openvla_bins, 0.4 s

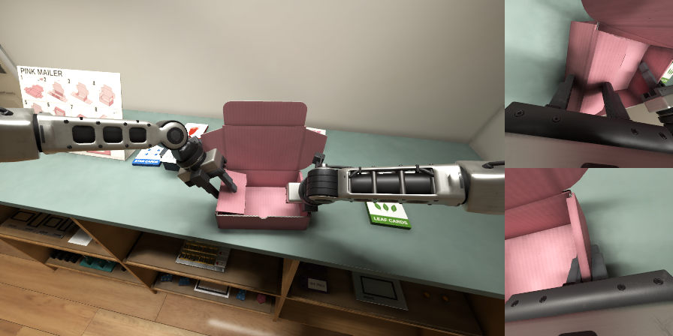R 143 91 602, 1 27 96, 100 2 -2, 10. L -77 63 560, 49 64 59, 87 -34 -35, 46. Base. Head 3 43. Camera 1300, 0 -73 -69

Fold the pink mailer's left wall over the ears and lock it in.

128 128 128 128 128 128 22 131 137 139 138 88 168 93 128 128 128 128 128
